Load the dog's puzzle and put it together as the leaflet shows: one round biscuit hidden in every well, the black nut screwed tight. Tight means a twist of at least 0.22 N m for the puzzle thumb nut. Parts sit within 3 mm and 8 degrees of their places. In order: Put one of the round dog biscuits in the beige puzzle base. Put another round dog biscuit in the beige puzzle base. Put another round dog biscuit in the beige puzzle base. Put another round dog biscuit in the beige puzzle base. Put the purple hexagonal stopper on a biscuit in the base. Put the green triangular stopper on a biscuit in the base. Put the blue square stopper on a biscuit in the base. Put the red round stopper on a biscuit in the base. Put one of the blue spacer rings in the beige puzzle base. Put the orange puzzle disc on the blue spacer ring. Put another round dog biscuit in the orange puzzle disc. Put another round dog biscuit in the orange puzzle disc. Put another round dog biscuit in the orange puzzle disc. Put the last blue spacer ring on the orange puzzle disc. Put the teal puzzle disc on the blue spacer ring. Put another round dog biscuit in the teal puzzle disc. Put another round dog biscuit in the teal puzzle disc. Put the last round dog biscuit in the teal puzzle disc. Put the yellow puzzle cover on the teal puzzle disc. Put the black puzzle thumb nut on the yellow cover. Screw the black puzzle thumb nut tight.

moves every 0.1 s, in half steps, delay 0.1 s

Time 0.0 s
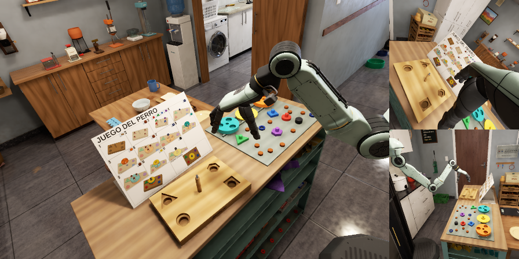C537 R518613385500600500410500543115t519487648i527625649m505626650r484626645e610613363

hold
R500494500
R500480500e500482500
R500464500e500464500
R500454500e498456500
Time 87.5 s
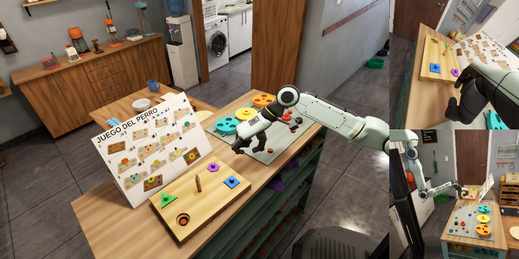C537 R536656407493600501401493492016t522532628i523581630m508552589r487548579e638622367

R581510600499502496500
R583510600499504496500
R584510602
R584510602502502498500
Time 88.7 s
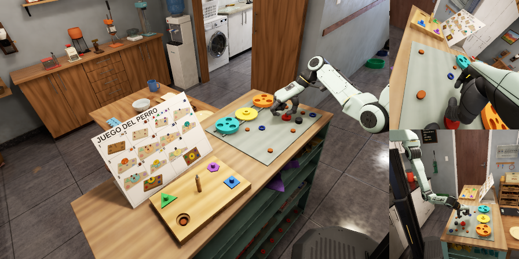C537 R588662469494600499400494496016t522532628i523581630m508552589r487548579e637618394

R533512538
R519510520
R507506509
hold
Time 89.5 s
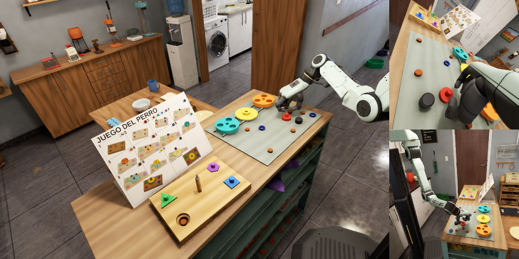C537 R598665481494600500400494497016t522532628i523581630m508552589r487548579e639615402

R489522491t500504499i500497499m500500497r500500498
R496524497t500501500i500498500m500501500r500500501
R500520500t500503501i500496501m500500501r500500501
R500512502i500496501
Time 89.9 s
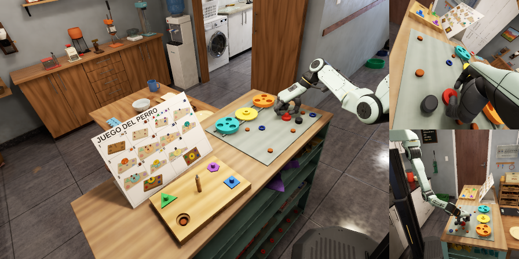C537 R596670479495600500400495497011t522535628i523578630m508553588r487548579e638616400

Rt500503500i500495500
R500500500t500503500i501495500
Ri501495500
Rt500498499i500499499
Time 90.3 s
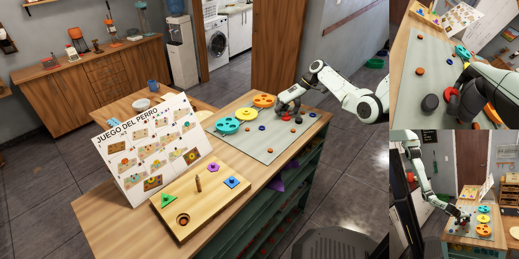C537 R596671480494600500400494497005t522538629i524572631m508552589r487548580e638616400

Rt500501498i500498498m500500499r500500499
Rt501505497i501495497m500500496r500500496
Rt501507497i501494497
Rm500500496r500500496
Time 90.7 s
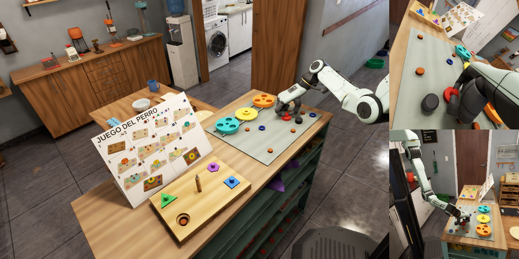C537 R596671480494600500400494497004t522538628i524571630m508552587r487548577e638616400

Rt501507498i501494498m500500496r500500497
Rm500500496r500500497
R500498500i501493498m500500496r500501497
R498484496m500500496r500501497
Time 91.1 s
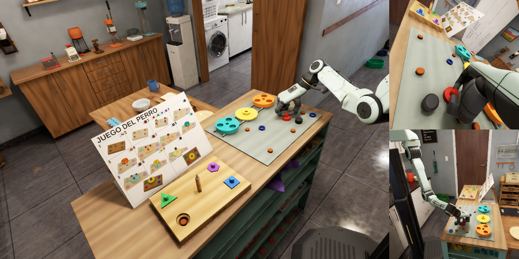C537 R596671480494600500400494497004t522539628i524570630m508552582r487548573e638616400

R491470489
R472464471m500501497r500501497
R453464452
R435468430
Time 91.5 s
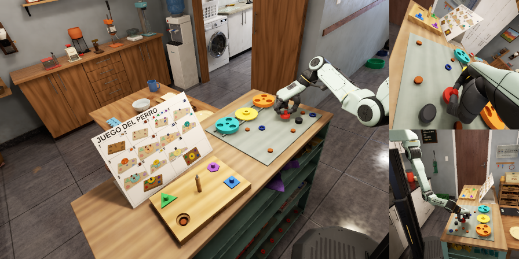C537 R592664475494600500400494497004t522539628i524570631m508553577r487550569e638617398

R421470415498498500500m500501499r500502499
R416474410
R416476410500498500500
R414476410
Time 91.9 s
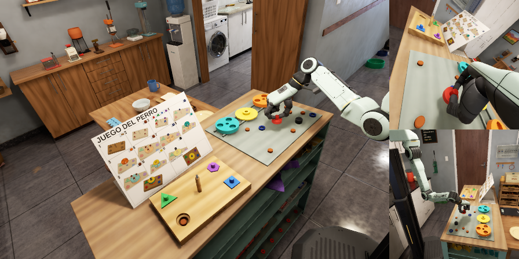C537 R577659460495600500400495497004t522539628i524570631m508554576r487552568e635620386

R414474410498498502500
R416476410
R416476410498498502500
R414474410
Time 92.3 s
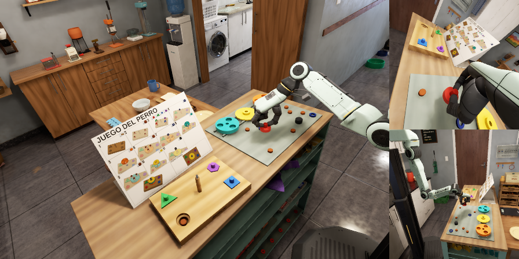C537 R556652437496600500400496496005t522539628i524570631m508554576r487552568e634621376

R414474412498498502500
R414476410
R414476410498498502500
R414476410
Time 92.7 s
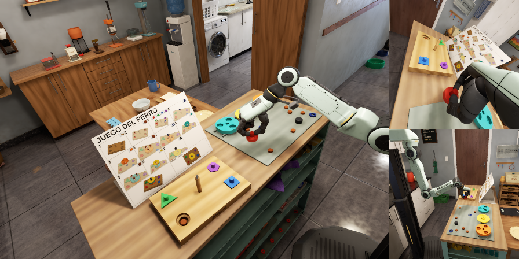C537 R537647418496600500400496494005t522539628i524570631m508554576r487552568e632622373

R414474412500498502500
R414476410
R412476410498498502500
R412480410
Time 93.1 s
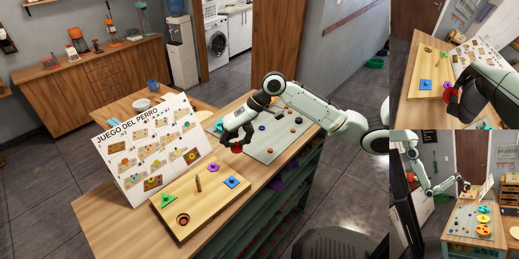C537 R521642401496600500400496493005t522539628i524570631m508554576r487552568e624620373

R412482410498498502500
R412488408
R412492408500498502500
R412498408
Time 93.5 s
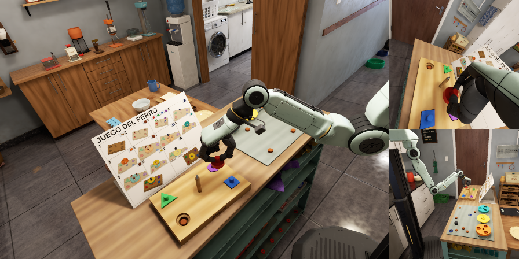C537 R499638378496600500400496492005t522539628i524570631m508554576r487552568e610617371

R412506410498498502500
R414520412
R417534416500498502500
R428554425
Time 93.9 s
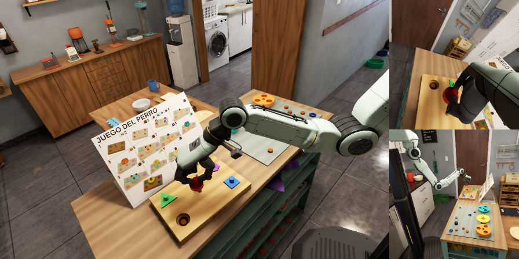C537 R480641359496600499401496491005t522539628i524570631m508554576r487552568e596612366

R440572437501498504500
R461576461
R480568482
R493550495
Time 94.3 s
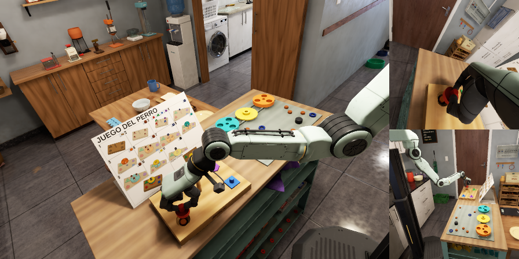C537 R469656347496600500401496489005t522539628i524570631m508554576r487552568e587606361

R498530500498500502500
R500514502
hold
hold
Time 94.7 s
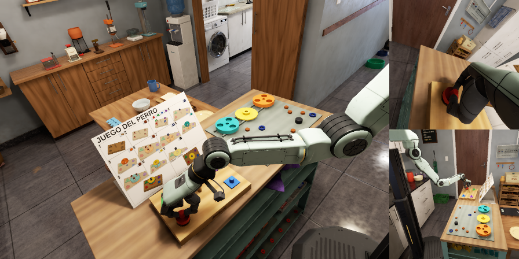C537 R468662347495600499401495489005t522539628i524570631m508554576r487552568e587606361

hold
hold
R498506502
R498510502
R498510500
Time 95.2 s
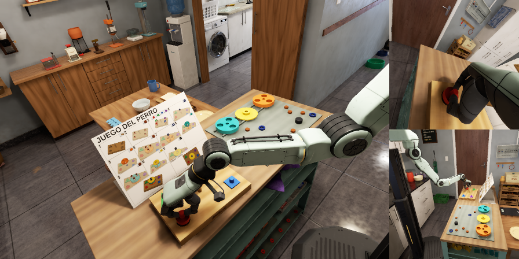C537 R468662347495600499401495489005t522539628i524570631m508554576r487552568e587606361

R498510500
R500510500
R502510500
R500510500
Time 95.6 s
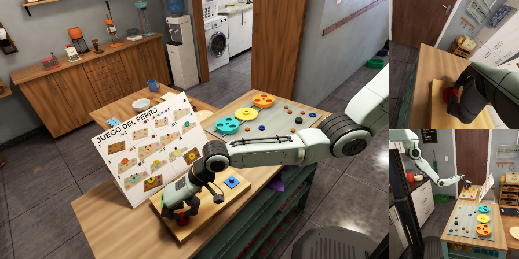C537 R468665347495600499401495489005t522539628i524570631m508554576r487552568e586606361

R500510500t501505499i501494497
R500506500t500502500i500498499
Rt500500499i500501500
Rt500500499
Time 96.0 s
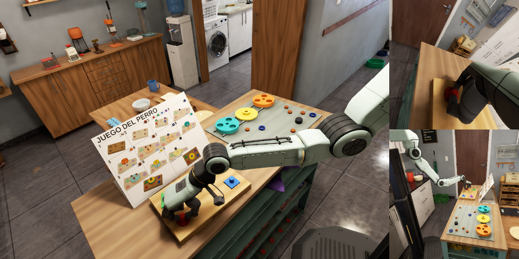C537 R468667347495600499401495489006t522538629i524571631m508554576r487552568e586606361

Rt500499500i500501500
Rt500499500
Rt500496500i499503500
Rt500493499i499508499m500499504r500498503
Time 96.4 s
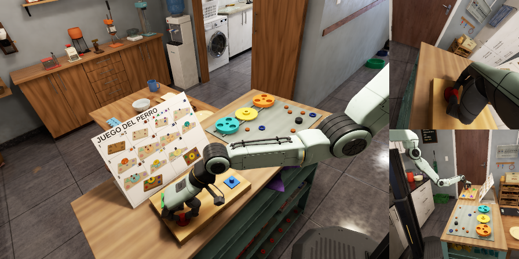C537 R468667347495600499401495489007t522537629i524572631m508554576r487552568e586606361

Rt500495500m500500507r500499506
Rt500499501i499504500m500500507r500499506
Rt500502500m500500507r500499506
Rt500502500i500499500m500499506r500498505
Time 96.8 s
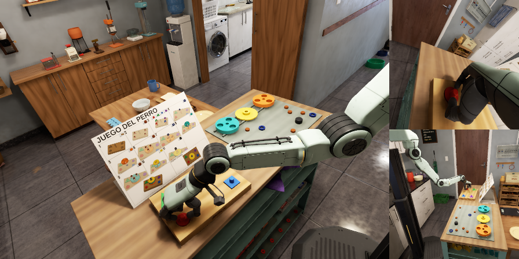C537 R468667347495600499401495489016t522532629i523580631m508554584r487550574e586606361

Rr500498504
Rt500501500m500499502r500499503
hold
Rm500500501
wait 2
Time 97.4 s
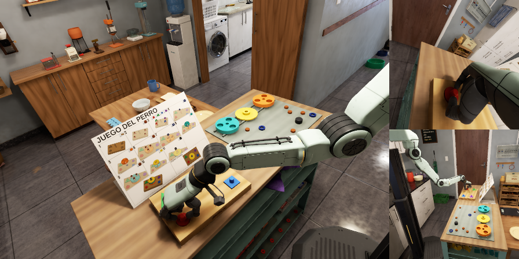C537 R468667347495600499401495489013t522533628i523579630m508552589r487548580e586606361

R502484502
R505464505t500498500i500502500
R510442513500502500500t500494500i499505500
R521428525500504500500t500493501i499507500
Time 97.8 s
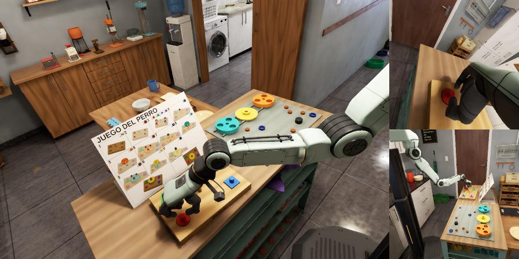C537 R468663347495600499401495489014t522533628i523579630m508553589r487548580e587607361

R541428549498506500500t500495500
R558434573498508498500
R570452590498510496500
R577472599498510498500
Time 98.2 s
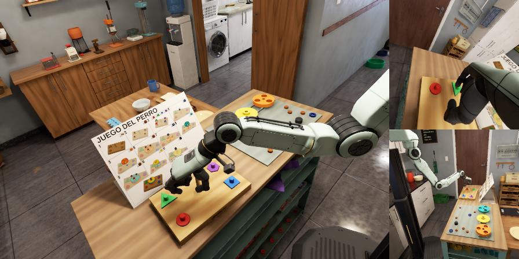C537 R479646360494600499400494495024t522526628i522586630m508553590r487548580e594611364

R582492602496512499500
R582502602496512497500
R582510604498512496500
R582516604498512498500
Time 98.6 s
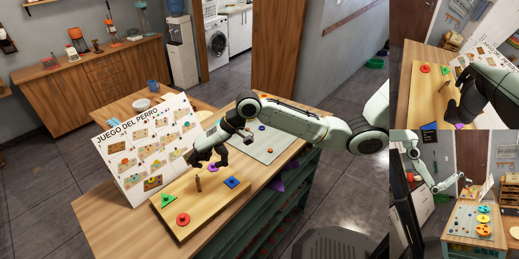C537 R496644382494600496400494504024t522526628i522586630m508553590r487548580e608617370

R582520602498512498500
R584520602498512498500
R582522602498512498500
R582522602498512498500
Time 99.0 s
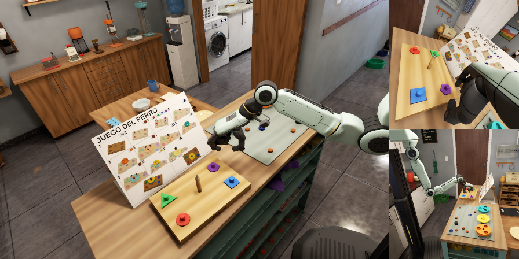C537 R515648404493600494401494513024t522526628i522586630m508553590r487548580e621620373

R582522602498512498500
R582522602498512498500
R582522602498512500500
R582524602500512500500
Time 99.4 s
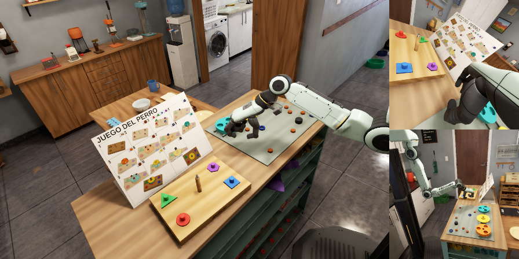C537 R530652423493599492402494521024t522526628i522586630m508553590r487548580e629621374

R581522600500512498500
R581522600498512498500
R579524599498512498500
R575524595498512498500
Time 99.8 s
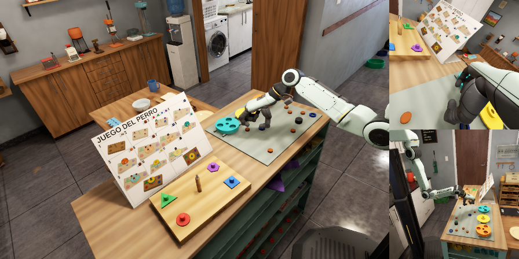C537 R551658448491599491405494530024t522526628i522586630m508553590r487548580e632621378

R563524581500510498500
R548528560500506500500
R529526537500504500500
R514520516
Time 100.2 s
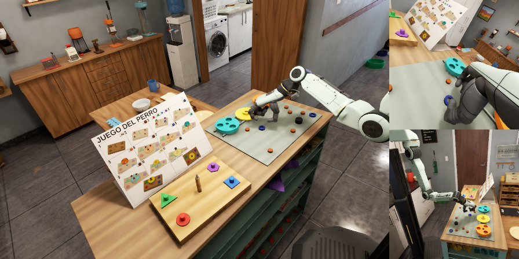C537 R563663463490599490407494536024t522526628i522586630m508553590r487548580e633620384

R505512505502502498500
hold
hold
hold
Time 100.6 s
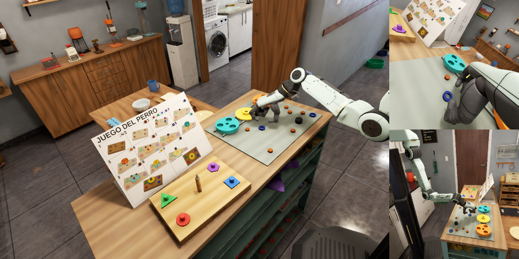C537 R564665465490599490407495537024t522526628i522586630m508553590r487548580e633620385

R492512497t500503500i500497500
R485526494t500502500i500498499
R489536495t500501500i500499500
R496540499i500499500
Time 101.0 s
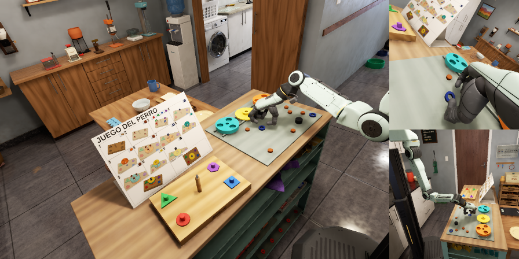C537 R562669464491599490407495537021t522528628i523584630m508553590r487548580e633620385

R500532500t500502500i500497500m500500499r500500499
R500520500t500499500i500500501m499500500r499500500
Rt500502500i500498500m500500499r500500499
Rt500501500i500501500m500500501r500500501
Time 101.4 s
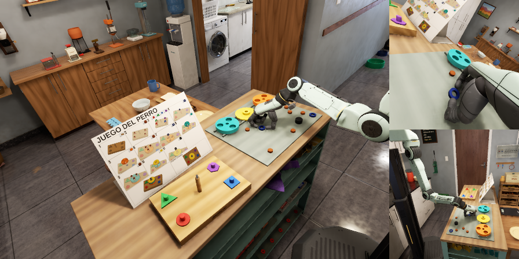C537 R562675464491599490407495537020t522529628i523583631m508553589r486548579e633620385

hold
R500502500t500502501i500497500
Rt500504501i500495500
hold
Rt500504500i501495500
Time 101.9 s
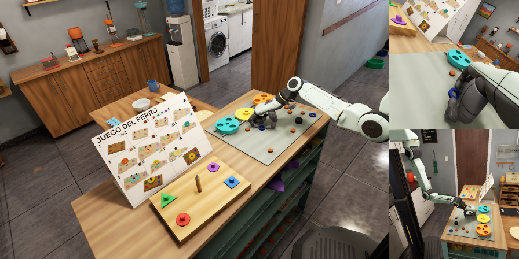C537 R562675464491599490407495537016t522531629i523580631m508553590r486548580e633620385

Rt500499499i500499499m500500499r500500499
Rt501501499i501497498m500500497r500500497
Rt501504498i501495497m500499496r500500496
Rm500500496r500500496
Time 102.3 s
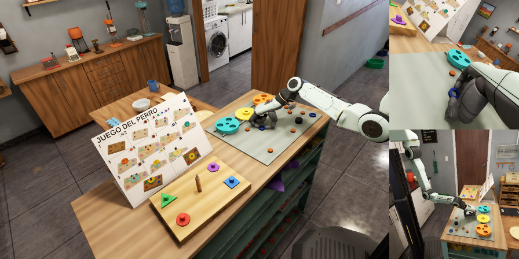C537 R562675464491599490407495537015t522532628i523578630m508553589r486548579e633620385

Rt500505499i500495499m500500496r500500496
Rm500500496r500500497
Rt500504499m500500496r500501497
Ri501494498m500500496r500501497
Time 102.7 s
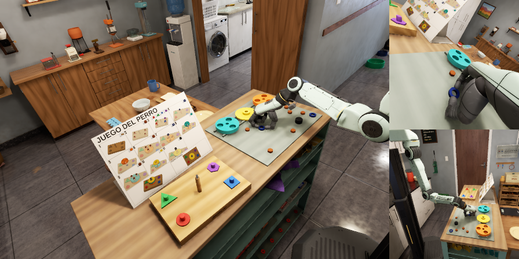C537 R562675464491599490407495537013t522533628i523578630m508552583r487548574e633620385

Rm500500496r500501497
R498496498m500500497r500501497
R498484496m500501497r500501497
R488472485i501496499r500501498
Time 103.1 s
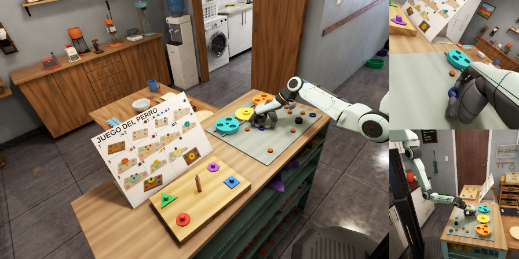C537 R562675464491599490407495537012t522533629i523577630m508552578r486550570e633620384

R472464467t500502499i500498500m500501499r500501499
R455462447500498500500t500501499m500500502r500500501
R441466433500496500500m500500503r500500502
R434470422500496500500t500501499
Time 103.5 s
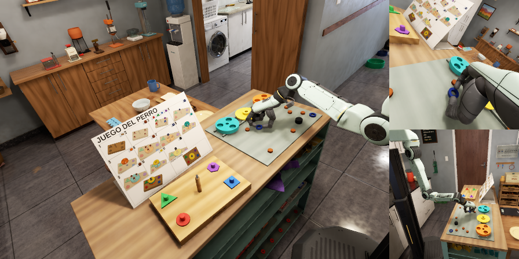C537 R556667457491599491407495537013t522534629i523578631m508553577r486551568e632621381

R431474420500496500500t501502499i501496498m501500500
R431474420m500500498r500500499
R431474420498496502500t500503499i501495498r500501498
R431474420498494502500t500504498m500501498
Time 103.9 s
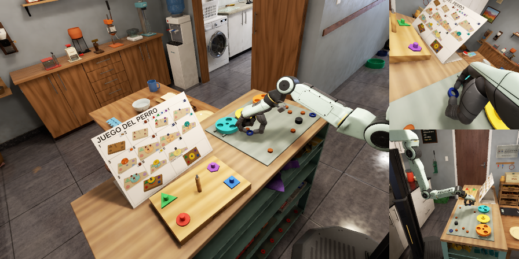C537 R543662442492599491406495534013t523534628i523578631m509553579r486551570e632621376

R431476420
R431476420498496500500t500506498i501493498
R431476420498496500500
R431474420500496502500
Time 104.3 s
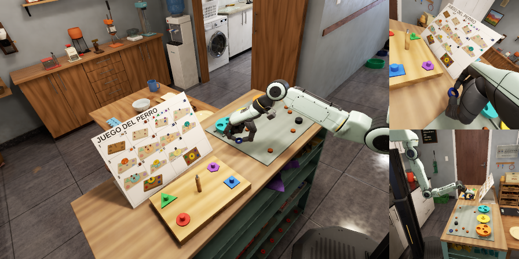C537 R526656422492599490405495531013t523534629i523577631m509554576r486552568e628621374

R431474420500496502500
R431474420498494502500
R431474420
R431476420498496500500
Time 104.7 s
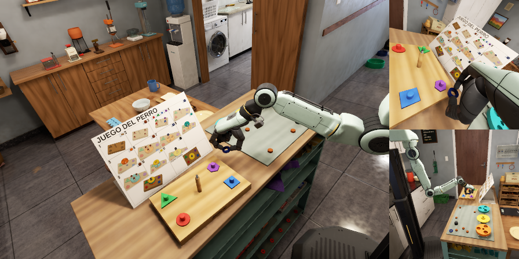C537 R511650405492599490404495528013t522534629i523577631m509554576r486552568e621620373

R431474420500496500500
R432476422500496502500
R434480424500496502500
R441486431498496500500
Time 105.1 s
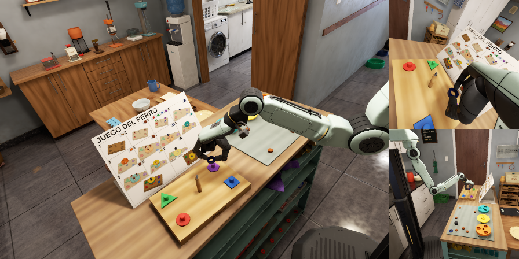C537 R495645387492599490403495526013t522534629i523577631m509554576r486552568e610617371

R452494444498496500500
R467504462
R483510480
R495510493
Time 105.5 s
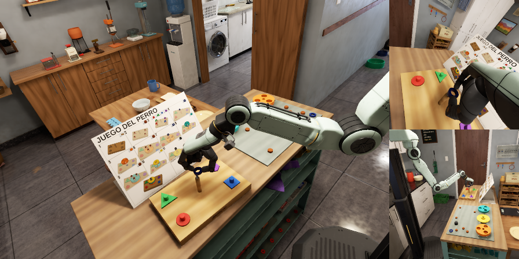C537 R484644375493599489403496523013t522534629i523577631m509554576r486552568e601614369

Rt500505498i501494497
Rt500503499i500496498
R500500500t500502499m500499502r500499501
Rm500499503r500499502
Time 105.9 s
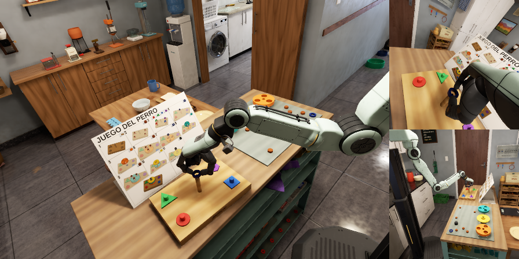C537 R484645374493599489403495523013t522534629i523577631m509554576r486552568e601614369

R500502500504500499500r500499503
R500506502510500499500m500500502
R498510500510500499500
R498512500
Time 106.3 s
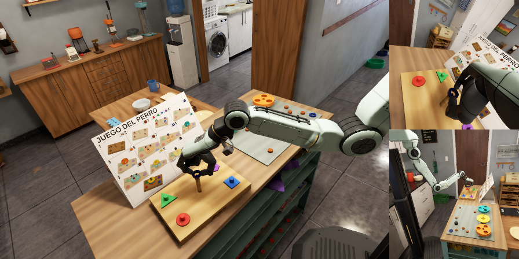C537 R483646374493599492403495523012t522534629i523577631m509553579r486551571e601614368

R500512500
R502510502
R500510502
R500510500
